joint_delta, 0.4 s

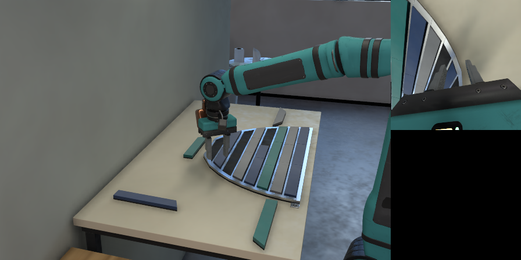R joints 6 -8 117 -1 71 38, 551 -52 871, -1 -1 -100, 69 72 -2, 46. Camera 70 1096 1449, 41 -83 -37, -90 -44 -1

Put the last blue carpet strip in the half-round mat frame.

R373553448508494385500
